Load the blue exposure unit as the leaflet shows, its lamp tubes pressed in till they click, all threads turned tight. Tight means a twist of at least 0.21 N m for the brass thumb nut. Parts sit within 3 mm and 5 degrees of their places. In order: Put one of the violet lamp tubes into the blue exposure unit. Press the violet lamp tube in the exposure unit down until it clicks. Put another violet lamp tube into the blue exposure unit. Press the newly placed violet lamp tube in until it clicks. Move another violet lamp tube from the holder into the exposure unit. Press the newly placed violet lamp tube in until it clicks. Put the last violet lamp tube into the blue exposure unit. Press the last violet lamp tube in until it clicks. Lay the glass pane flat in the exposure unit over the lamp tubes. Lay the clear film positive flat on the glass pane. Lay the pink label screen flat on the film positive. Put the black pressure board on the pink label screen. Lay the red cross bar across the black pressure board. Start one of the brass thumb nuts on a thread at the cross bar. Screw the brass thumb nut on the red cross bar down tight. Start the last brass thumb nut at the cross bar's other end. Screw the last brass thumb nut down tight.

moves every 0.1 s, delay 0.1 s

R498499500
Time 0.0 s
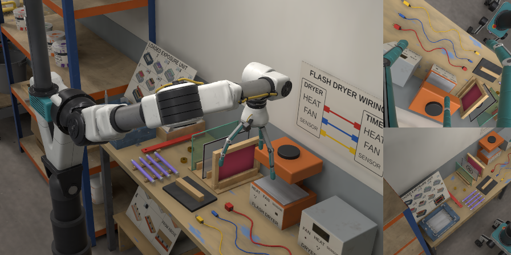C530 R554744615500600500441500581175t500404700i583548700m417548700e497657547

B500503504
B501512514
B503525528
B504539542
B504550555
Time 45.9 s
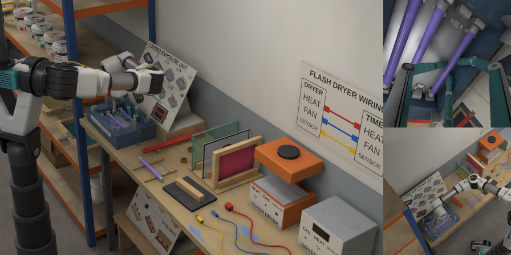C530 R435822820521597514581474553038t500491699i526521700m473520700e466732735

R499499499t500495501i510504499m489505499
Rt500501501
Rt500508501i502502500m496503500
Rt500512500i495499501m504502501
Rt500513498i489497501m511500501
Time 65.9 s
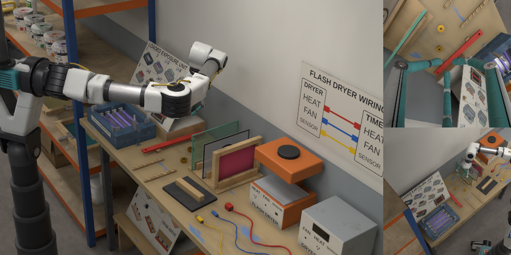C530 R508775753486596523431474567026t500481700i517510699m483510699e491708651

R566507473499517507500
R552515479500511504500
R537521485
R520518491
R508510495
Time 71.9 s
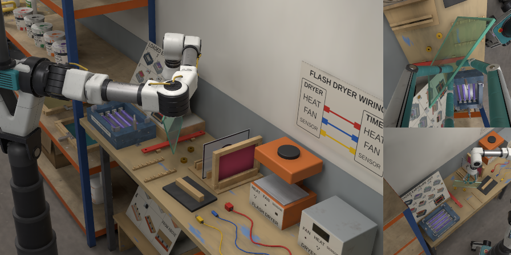C530 R487765744499599515401497510027t500508692i517519700m483519700e490703644

R462495527497476493500
R465495530496475493500
R467496533496475493500
R469496535496475493500
R469497538496476493500
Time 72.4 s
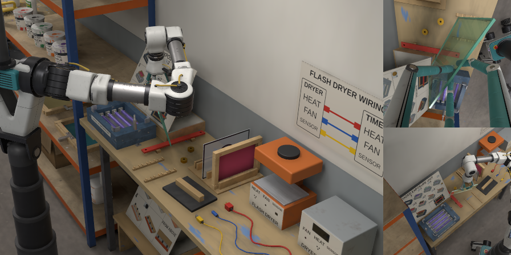C530 R473765755503599510403506475027t500508692i517519700m483519700e493712663

R467497544496477493500
R464497551496478494500e493506571
R460497557497484495500e491496570
R458497561499490497500e487485570
R457496563e483481568
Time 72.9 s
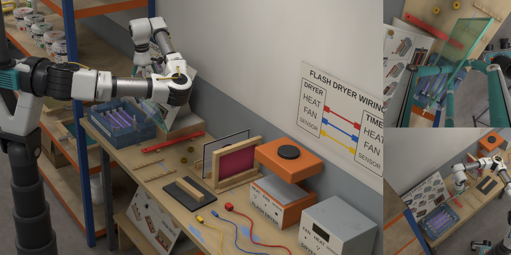C530 R461765774509599506415511449027t500508692i517519700m483520700e492718691

R457497563e479483566
R457498563
R456500563
R456503562
R457507558
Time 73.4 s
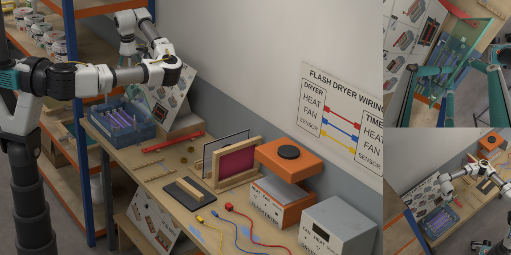C530 R444765800509599506416511446027t500508692i517519700m483520700e482713718

R462510549
R468512538501500499500
R479509524
hold
hold
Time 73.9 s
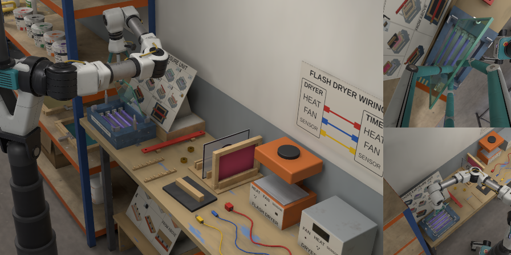C530 R431770817510599506416511447027t500508692i517519700m483520700e470714737

hold
hold
R507497504
R515498508
R516502508
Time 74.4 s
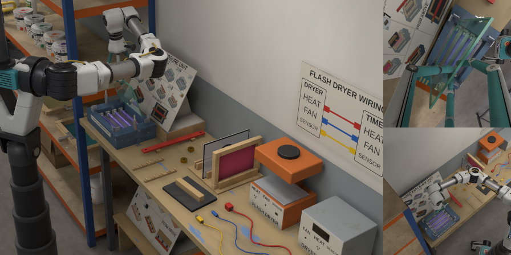C530 R432770818510599506416512446027t500508692i517519700m483520700e469714737

R510507505
R502511501501499498500
R495513497503499496500
R488513492505500492500
R482514488508500488500
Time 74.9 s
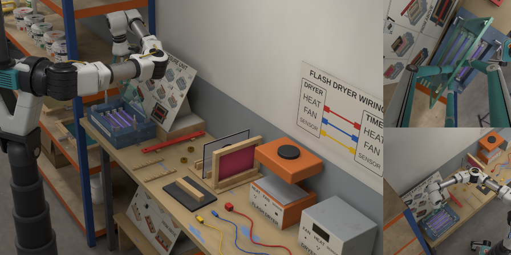C530 R435775820512599508417514446028t500508692i517520700m483520700e469715737

R477515485510500485500
R475514484511500483500
R478512486509500486500
R483509489507500489500
R489505494
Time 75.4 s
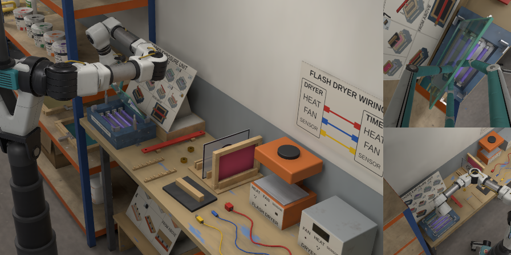C530 R429781815530593520422536450028t500509692i517520700m483520700e469717737

hold
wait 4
R499498499
R499499499
hold
R499499499
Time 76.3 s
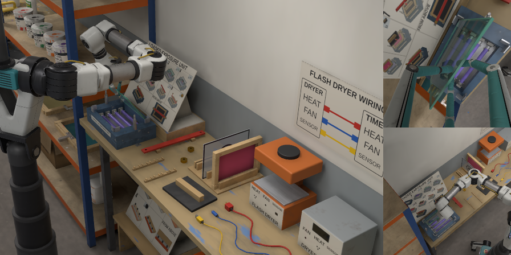C530 R428782814533592522423540450028t500509691i517520700m483520700e468718737

hold
hold
R498500500t500502500i499495500m501495500
R497502500t500499500i500500501m500500501
R493505498i501501500m499501500
R490509495t500500499i502501500m498501500
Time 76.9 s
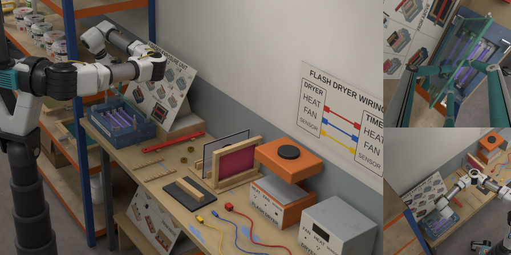C530 R428783814533592522423540450027t500507693i517520700m483520701e468718738

R485517491t500498499i502500499m497500499
R481524488t500497500i503500499m496500499
R479531486t500481504i509499499m490499499
R479536487t500469507i516501500m484501500
R481539488t500466506i521503499m479503499
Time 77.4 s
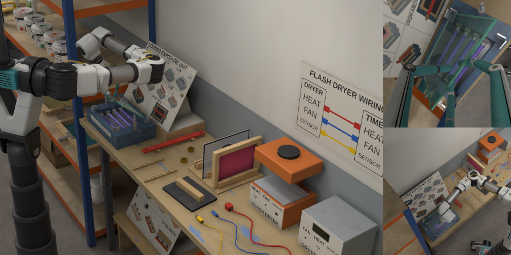C530 R422790811534591522423540450029t500501693i521523699m479523699e466722738

R483540490t500472504i525504499m475504499
R487538492t500478501i527506498m473505498
R490533494t500484501i523505498m477504498
R491525494t500491500m485502498
R491515494i506501499m493499499
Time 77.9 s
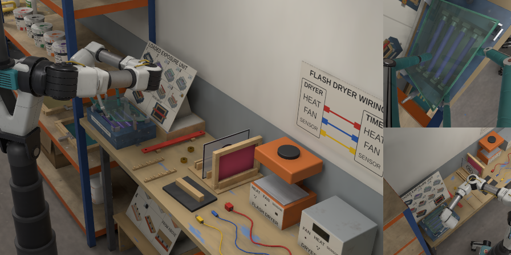C530 R417805808534591522423540450105t500454699i558531698m443531698e463731739

R489507493i500499501m500498501
R489501493i496498501m504497501
R489499493i493497502m507496502
R489499493i491498501m509496501
R489498493i491497501m509496501
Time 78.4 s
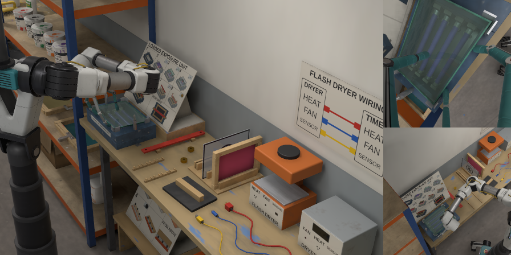C530 R413809805534591522423540450110t500451700i560531698m440531698e462734739

R490497493i492498501m508498501
R492496495i493498501m507499501
Ri494498500m506499500
Ri495498500m505498500
Ri496498500m504498500
